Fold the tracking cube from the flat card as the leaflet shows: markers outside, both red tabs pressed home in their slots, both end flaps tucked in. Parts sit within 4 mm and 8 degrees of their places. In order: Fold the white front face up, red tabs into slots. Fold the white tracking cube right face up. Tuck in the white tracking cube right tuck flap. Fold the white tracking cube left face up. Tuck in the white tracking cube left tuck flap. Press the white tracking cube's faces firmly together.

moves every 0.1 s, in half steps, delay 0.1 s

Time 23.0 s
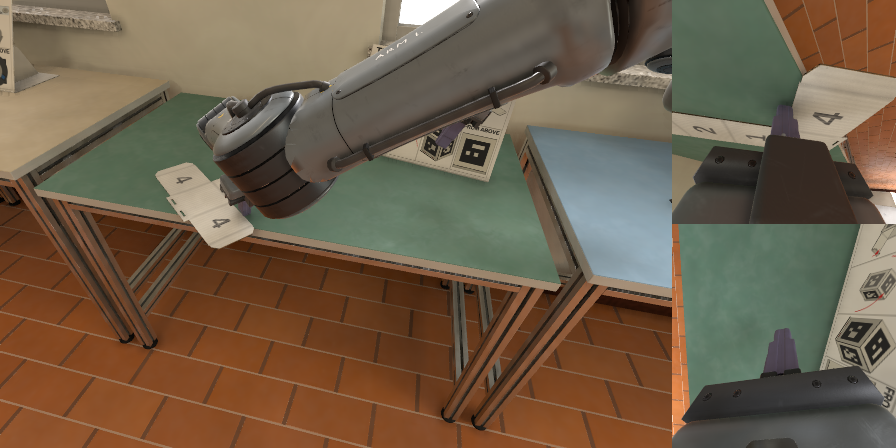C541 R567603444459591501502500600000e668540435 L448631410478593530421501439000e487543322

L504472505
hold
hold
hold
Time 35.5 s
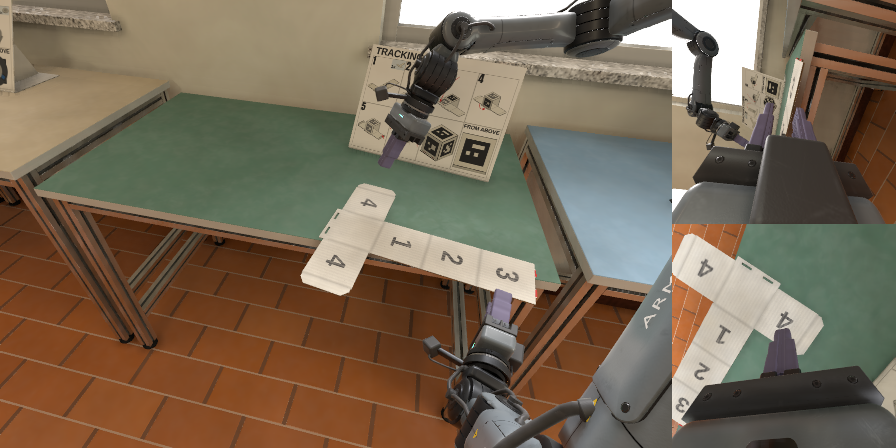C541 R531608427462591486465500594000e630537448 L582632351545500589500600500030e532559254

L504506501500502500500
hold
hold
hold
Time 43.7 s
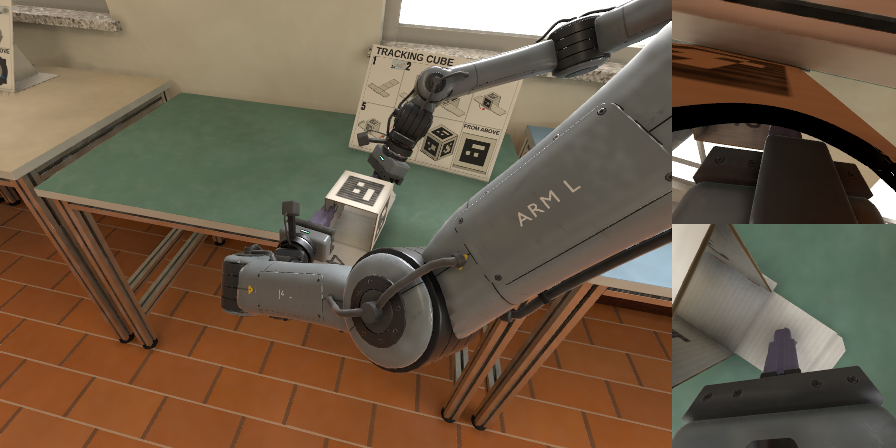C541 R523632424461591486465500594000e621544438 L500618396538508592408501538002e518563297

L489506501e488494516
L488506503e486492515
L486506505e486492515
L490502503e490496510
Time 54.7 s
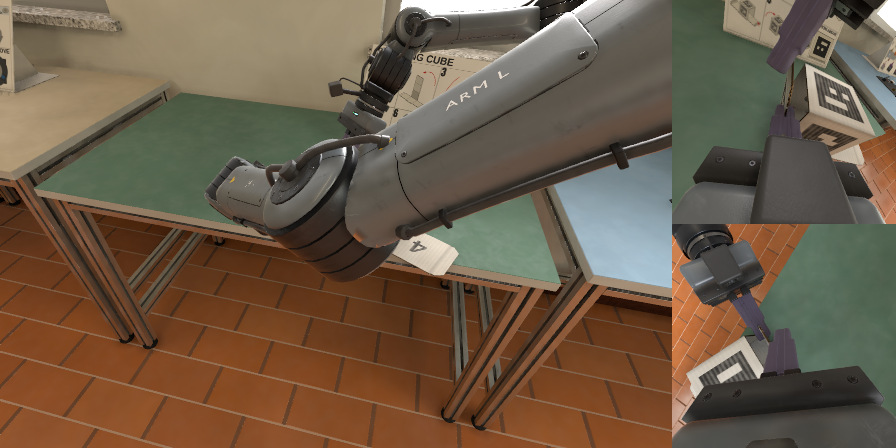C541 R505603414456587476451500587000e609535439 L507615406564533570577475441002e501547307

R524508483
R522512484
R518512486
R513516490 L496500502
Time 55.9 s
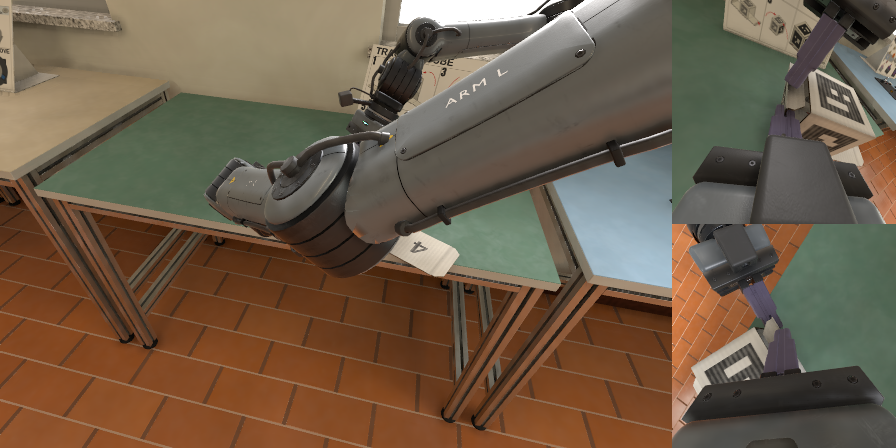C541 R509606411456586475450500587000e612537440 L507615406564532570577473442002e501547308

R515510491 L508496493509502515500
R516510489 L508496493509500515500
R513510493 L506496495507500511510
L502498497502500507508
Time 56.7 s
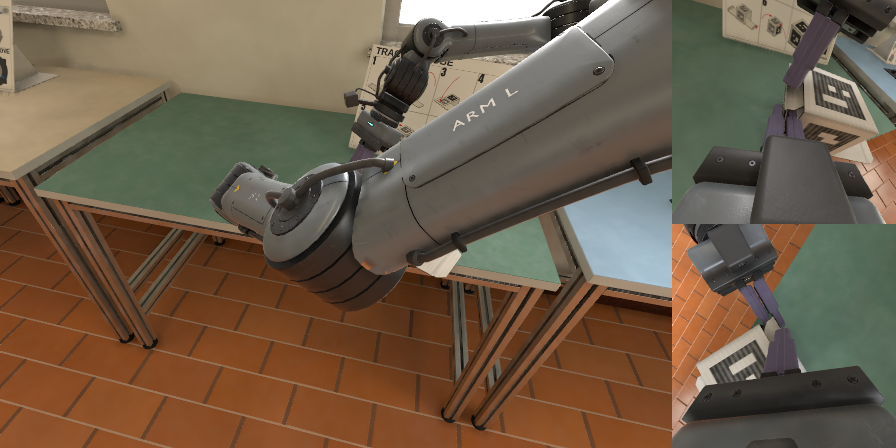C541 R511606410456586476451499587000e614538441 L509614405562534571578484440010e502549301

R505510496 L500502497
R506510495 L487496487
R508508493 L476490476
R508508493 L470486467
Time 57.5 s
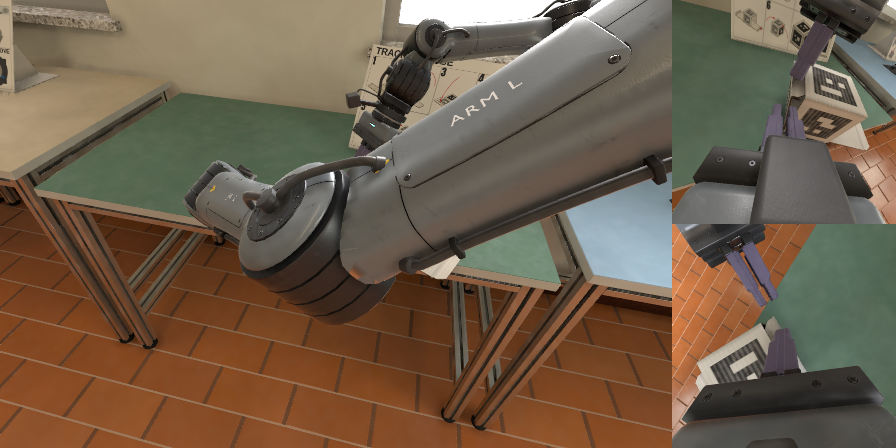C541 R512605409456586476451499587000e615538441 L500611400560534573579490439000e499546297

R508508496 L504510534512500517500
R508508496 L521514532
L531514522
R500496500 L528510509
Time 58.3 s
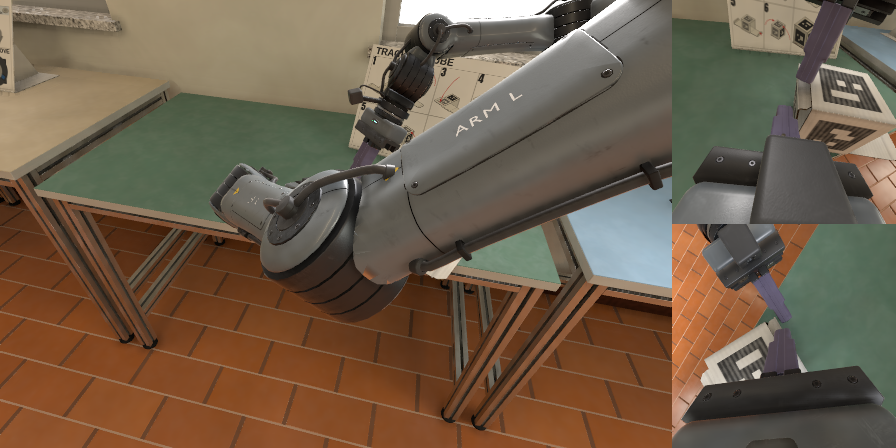C541 R515603407456587476450500587000e619539442 L505614406557534575579500439000e502550299

R513520493
L497500500
R501512498
hold
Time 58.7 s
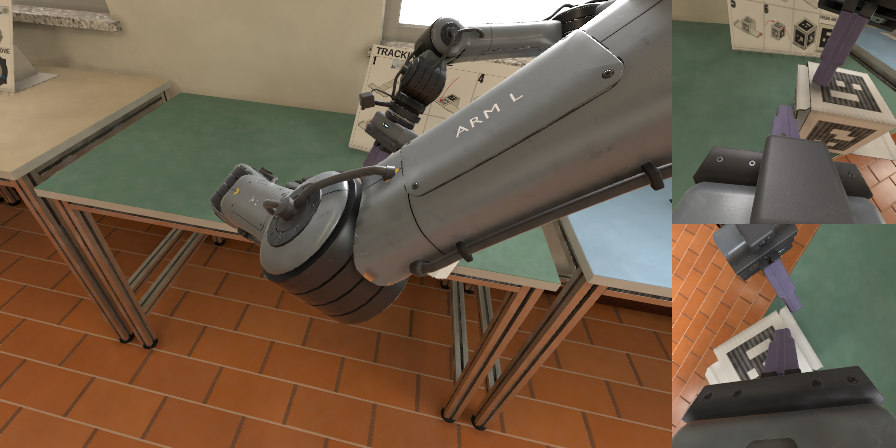C541 R518604406456586476451499587000e620540442 L506614406557534575579500439000e502549299

hold
hold
L512500494500504500500
L521500489500506500500
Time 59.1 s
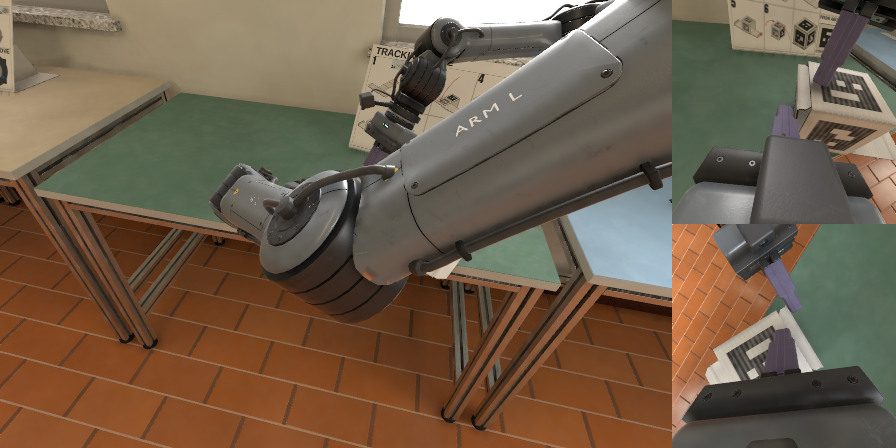C541 R518604406456586476451499587000e620540442 L507614405558534574578500438000e502550299

L521502486
L520502488
L520502488498502499500
L520502488
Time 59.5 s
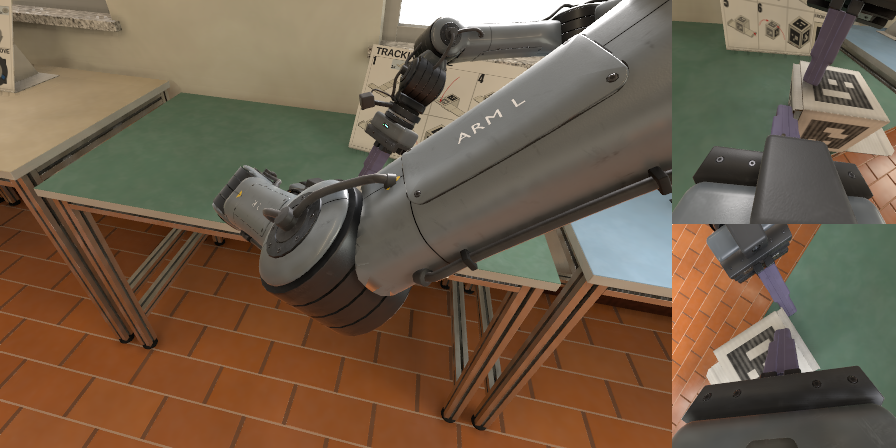C541 R518604405457587475450500587000e620540442 L509614403559534573578500437000e502550295

L519502489
L516502492
hold
R498510499 L510500497
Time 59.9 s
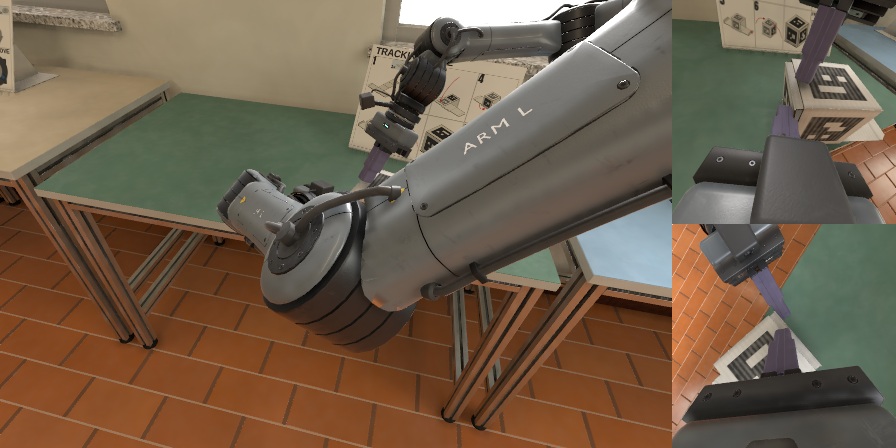C541 R518604405457587475450500587000e620540442 L511614402559534573578500438000e503551293

R498506499 L496500502
R498496499 L478496506
R497474500 L454486494
R497454500 L445482480502502501526
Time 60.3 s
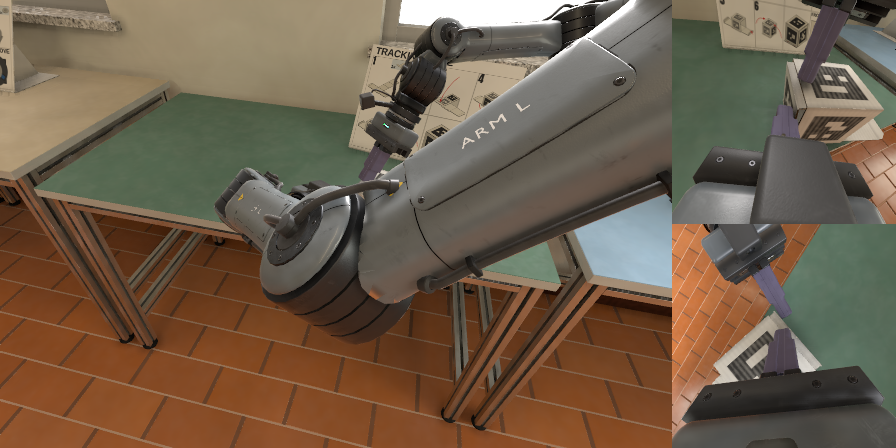C541 R519603405457587475450500587000e620539443 L508613403559534573578500437000e501549296

R508466493500496500500 L473492473509502507500
R521488486500492500500 L515508474520502516500
R531500483500492500500 L550526463533504529500
R534502479498488499500 L564530451545504540500
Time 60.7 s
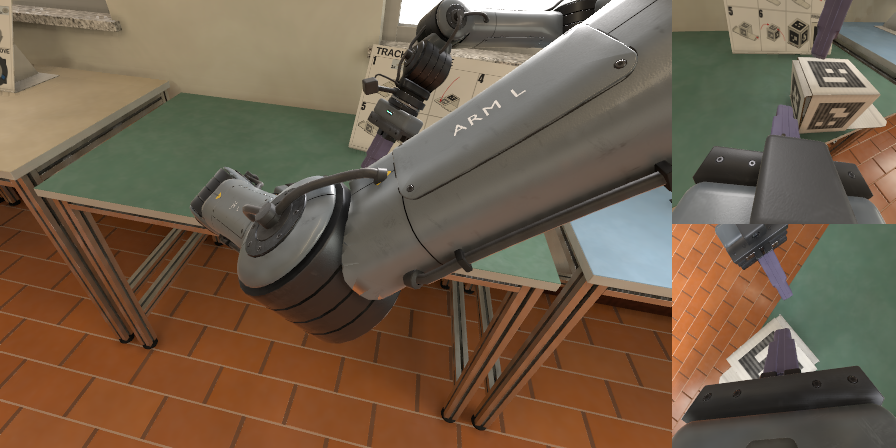C541 R521597403457587474447499585000e622538444 L505613397558531576576515436000e502550287

R542500472498484499500 L569532445550502547500
R551500467501480498500 L570534443552500551500
R557502466501478498500 L574536441551500552500
R557500466500480500500 L574534441548498553500
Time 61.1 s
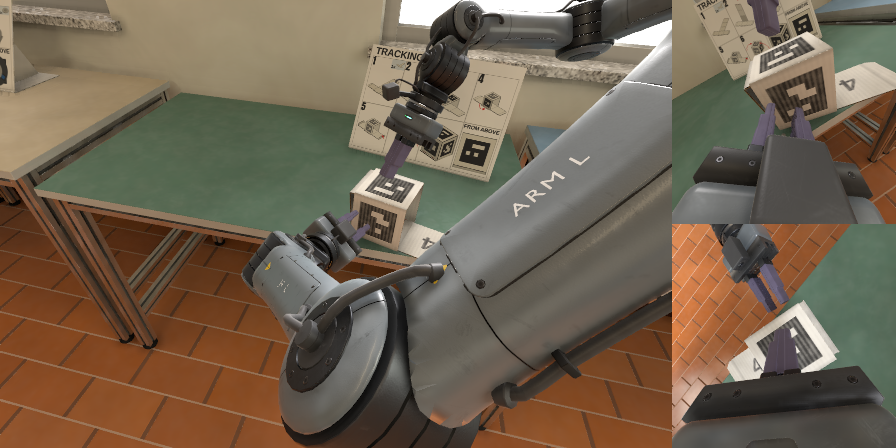C541 R531597397462587469437500577000e627538446 L521620384550521584560563450026e512554269

R555500465500480500500 L571534441547494554500
R554500466500480500500 L573534443547492554500
R545500472497482500500 L570534443544492554500
R536500480498486499500 L566532448538490552500
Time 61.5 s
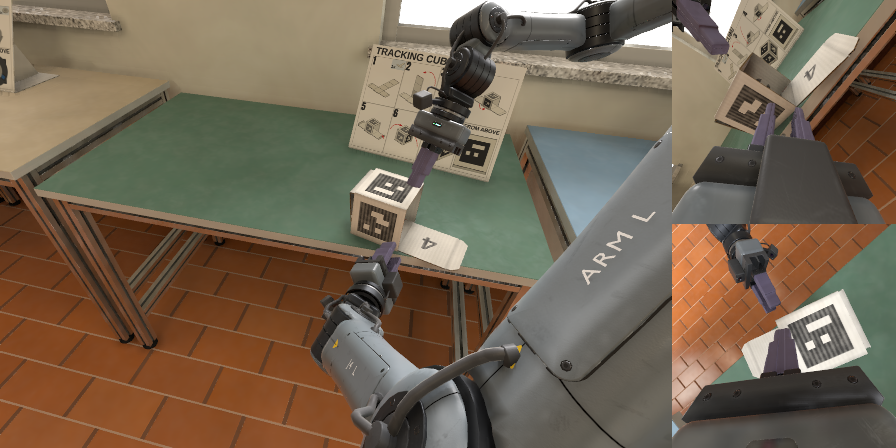C541 R545597389467587463425500566000e633539448 L539629370539506592522596484026e523557259

R528500484500490500500 L549524460529490541500
R522500484500492500500 L531516473519494528500
R512500491500494500500 L516508489507498513500
L502502497502498504500
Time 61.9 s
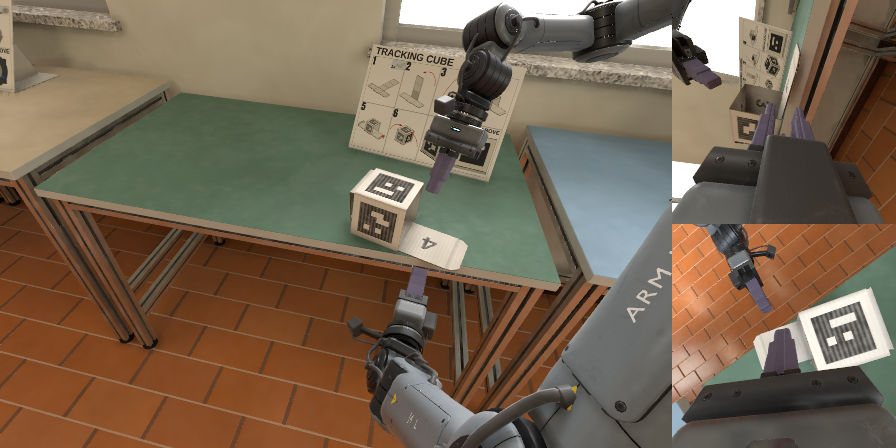C541 R550597386469587461421500561000e635539448 L547632363534500594500600500026e529560257

hold
hold
hold
hold
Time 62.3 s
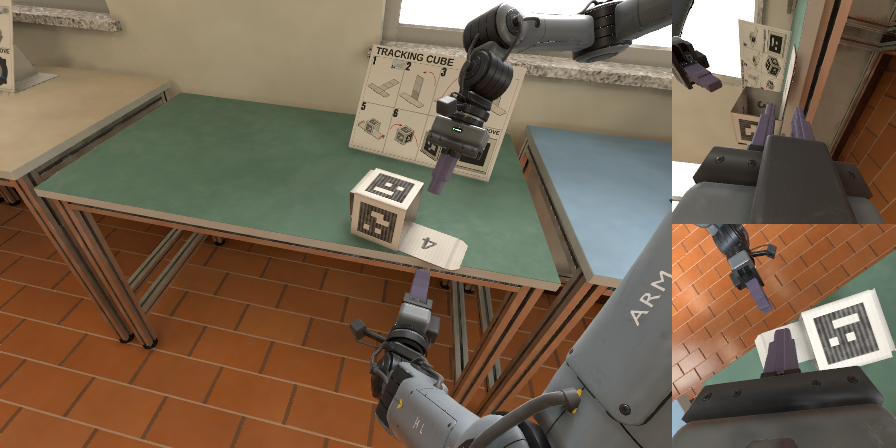C541 R549597386470587461420500561000e635539448 L547632363533500594500600500026e529560257

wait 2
L513502505500494500500
L529504512500488500500
L544506522500484500500
L545508533500482500500
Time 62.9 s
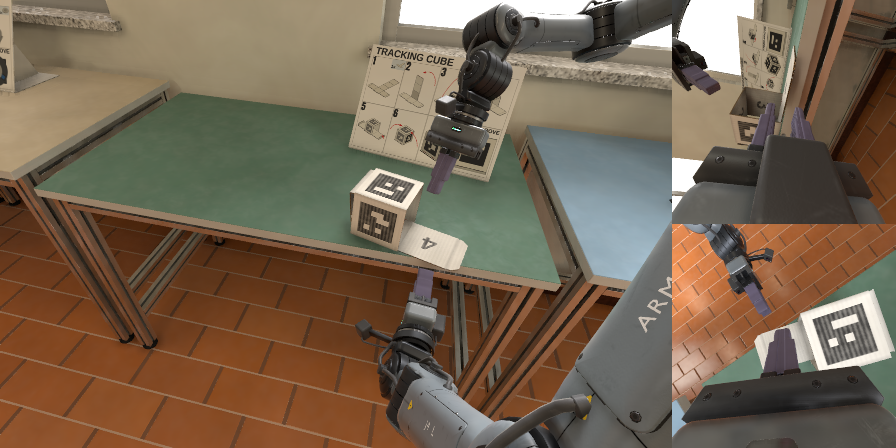C541 R549597386470587461420500561000e635539448 L551633365527500596500600500026e535562256

L532504543500488500500
L517500546
L506500538
L503500525
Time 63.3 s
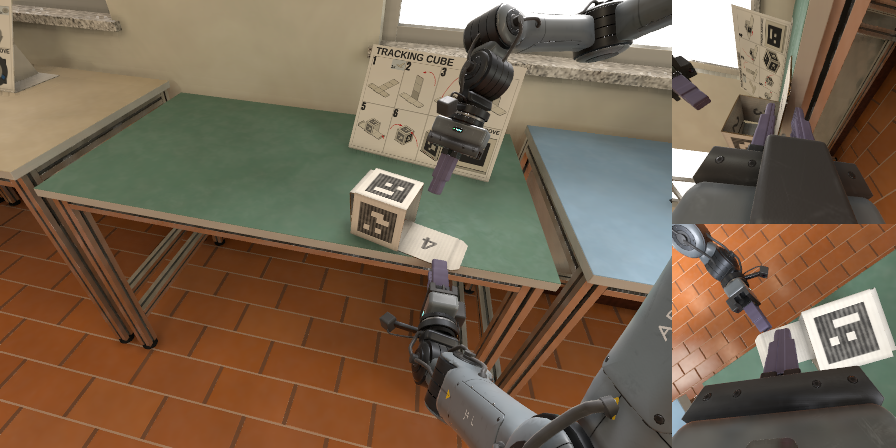C541 R549597386470587461421500561000e635539448 L557634375520500598499600500026e541566261

hold
L502500501
L500500500500500500474
hold
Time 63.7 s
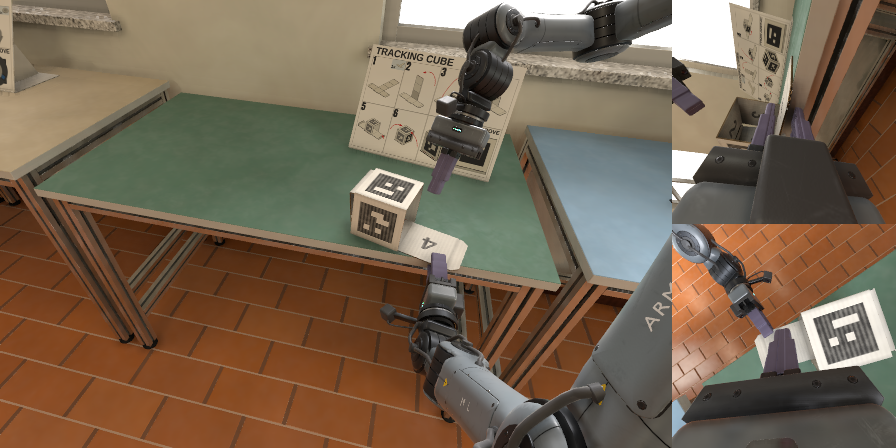C541 R549597386470587461420500561000e635539448 L557634376520500598499600500026e541567262

hold
hold
hold
hold
hold
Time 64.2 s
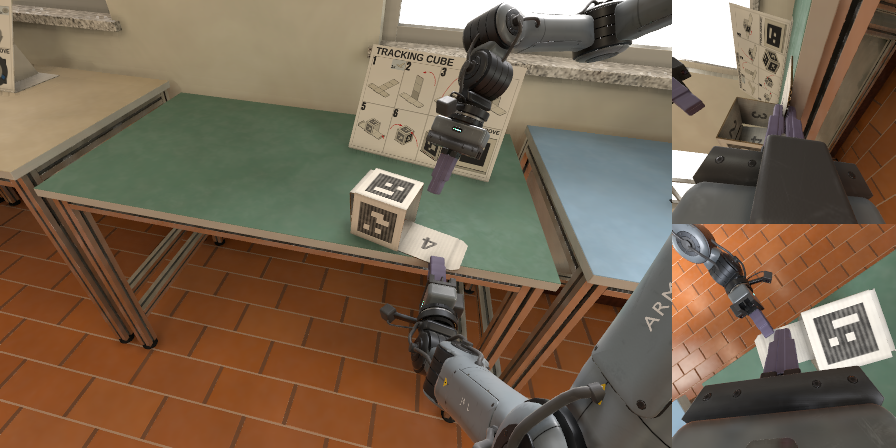C541 R549597386470587461420500561000e635539448 L557634376520500598499600500002e541567262

hold
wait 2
L500494500496500492500
L497488500492500484500
L493480502487502477500
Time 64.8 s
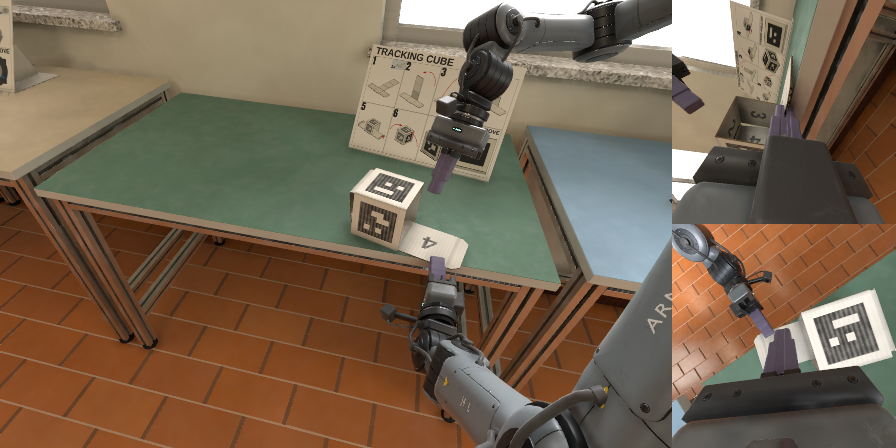C541 R549597386470587461420500561000e635539448 L557632376520502598506600497002e540566261

L489474504482504468500
L485470506478504463500
L483470509478504460500
L481470511476506459500
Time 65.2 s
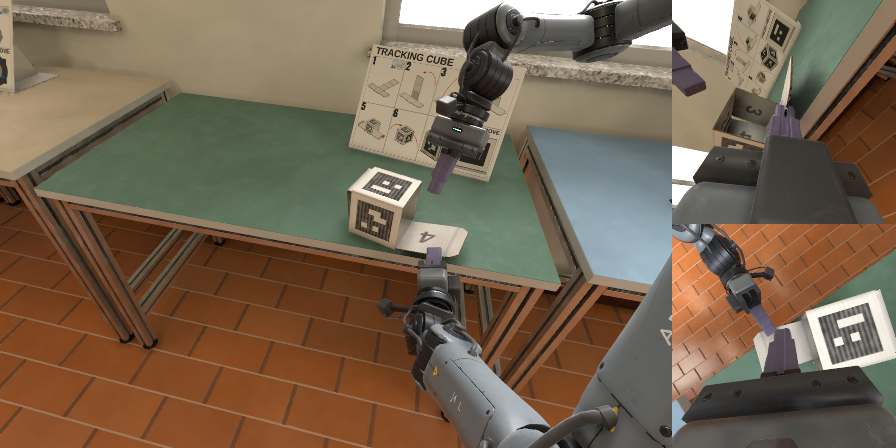C541 R549597386470587461420500561000e635539448 L554626378525511596532593482002e535562256

L480470512475506460500
L477472513475506460500
L475476513475506460500
L472478516475506463500
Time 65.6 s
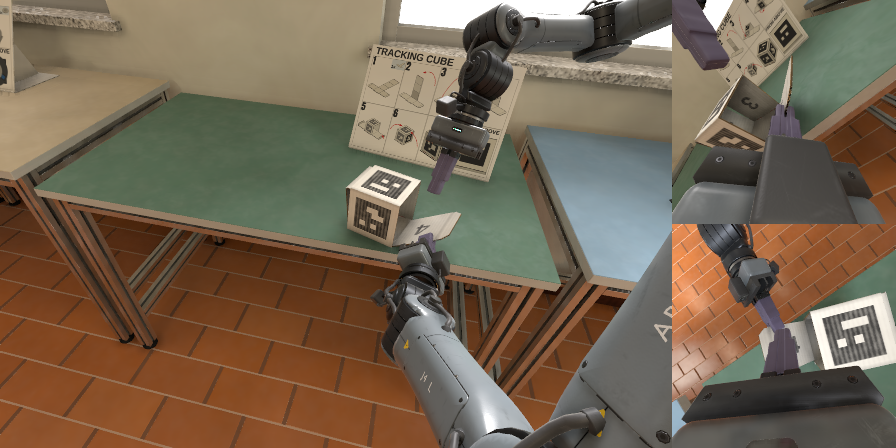C541 R549597386470587461421500561000e635539448 L548619381535521591559571461002e529559255

L471478518475506463500
L471482521474506462500
L470484522475506463500
L470486522476506466500
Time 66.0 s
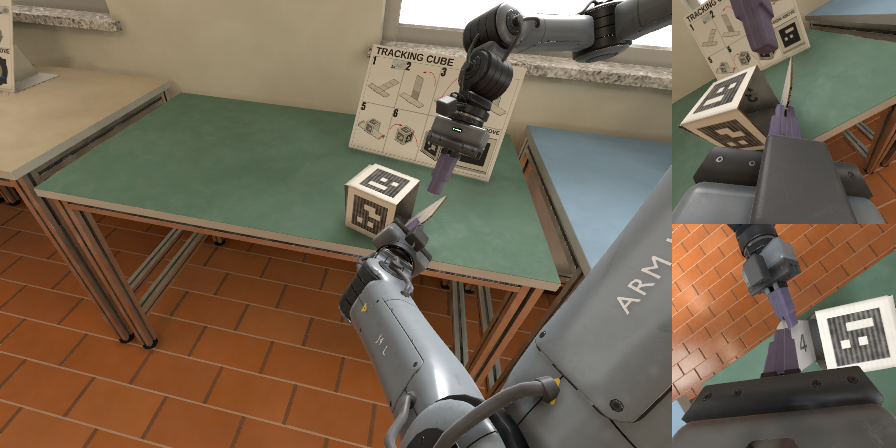C541 R549597386470587461421500561000e635539448 L543616385544526586572547449002e522557260

L472490519478504470500
L478494516483504476500
L487496510489502484500
L495498506495500494500
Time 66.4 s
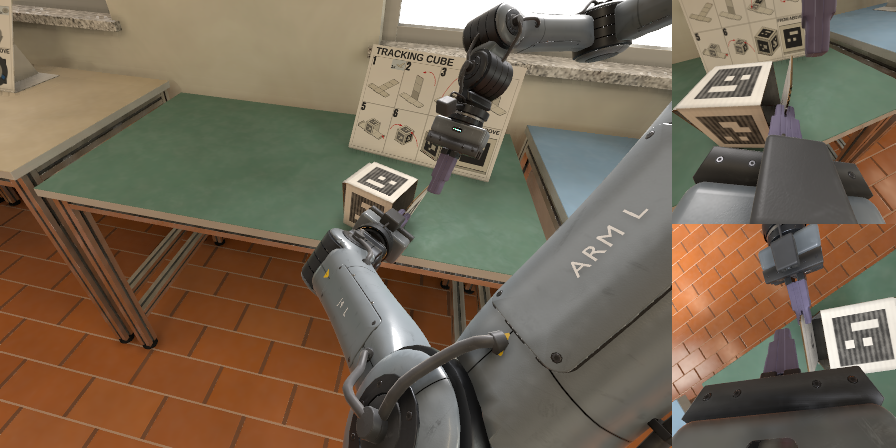C541 R549597386470587461421500561000e635539448 L538614388552528581577525442002e517557267

L500500503498500499500
L500500500
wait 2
R496512505
R491524508
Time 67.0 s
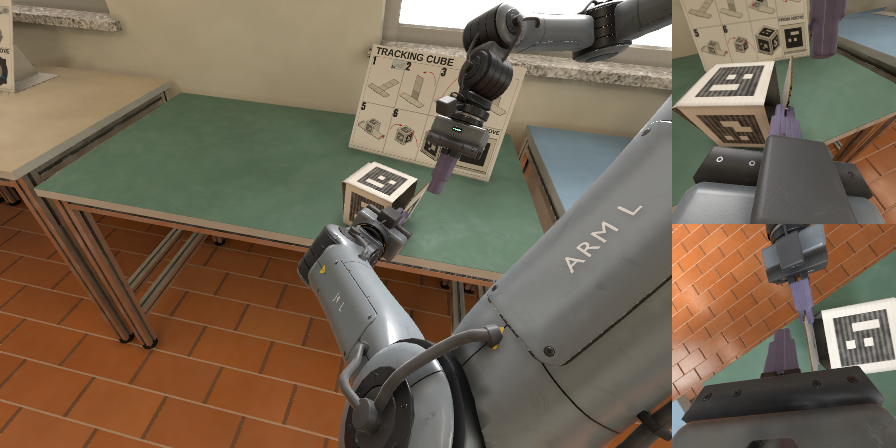C541 R549597386470587461420500561000e635539448 L538614389552528581577525442002e517557267

R488526509
R486522512
R483516515
R481512515
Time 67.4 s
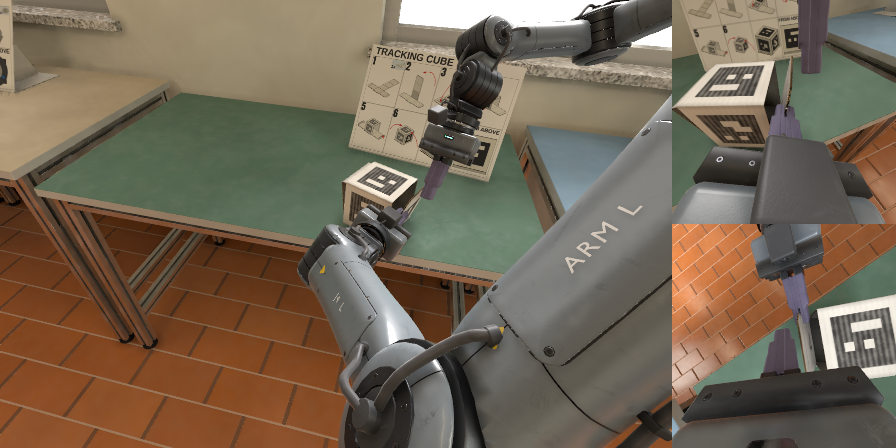C541 R546603389470587460420500561000e634540447 L538614389552528581577525442002e517557267

R479508517
R481504515
R482504514
R485506513
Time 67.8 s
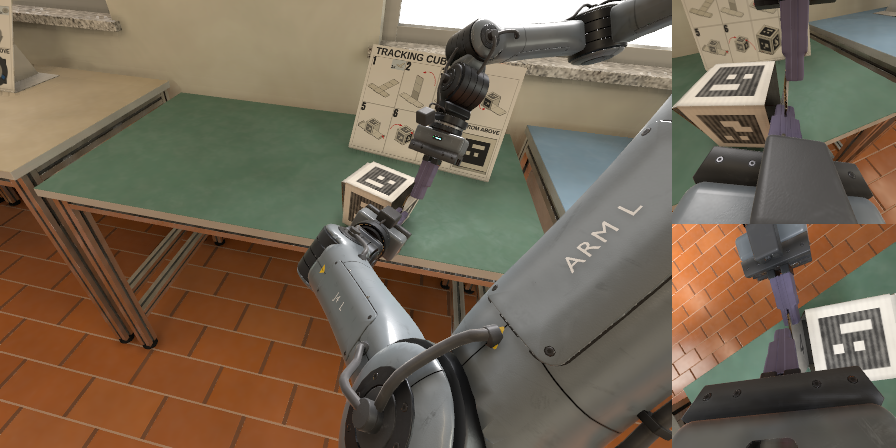C541 R543604391470587460420500560000e631540446 L537614389551529581578525442002e517557267

R491510508
R498514503
R504518498
R509520495
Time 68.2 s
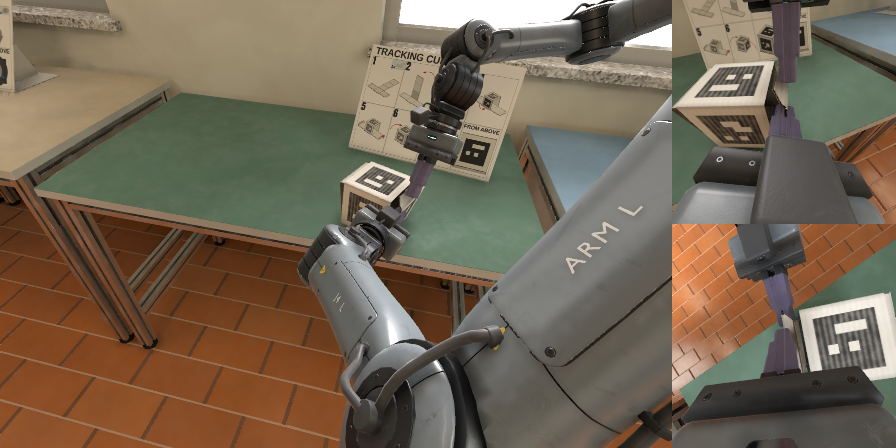C541 R541605392470587460420500560000e631540446 L537614389551529581578526442002e517557267

R511518493
L504498498498502496500
L503498500
R509512495
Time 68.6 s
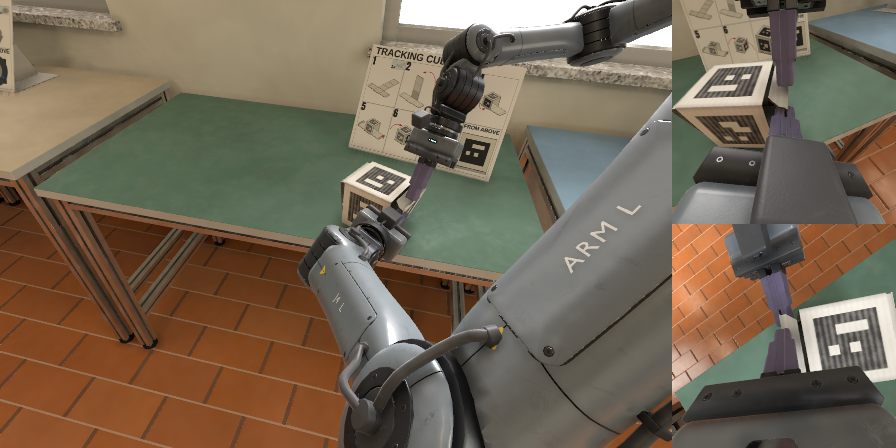C541 R541606392468586461421499561000e632541446 L537614388552528581577527441002e517557267

hold
R508512496 L502498501498500496500
R503510500 L498498503495500491500
R498508503 L495496506490500487500
